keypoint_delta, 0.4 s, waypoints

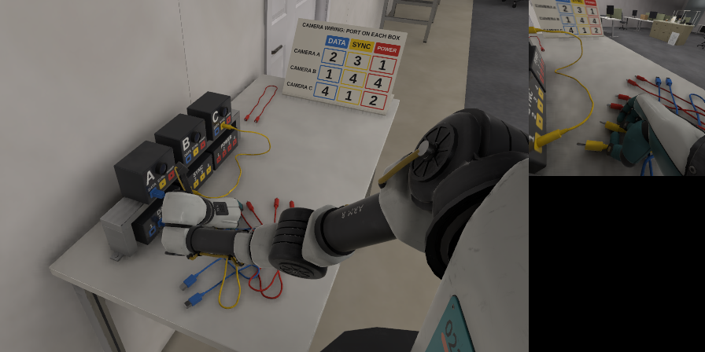R -109 725 750, -16 86 49, 95 -1 32, 10, tips 18 29 106, 18 65 108, 6 43 74, -10 40 66, -21 39 60. Base. Camera 722, 0 62 79, 100 -1 0

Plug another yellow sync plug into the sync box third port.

R500501500505500503495500499t500505500i501495500m500500501r500500500l500501500 B500500500
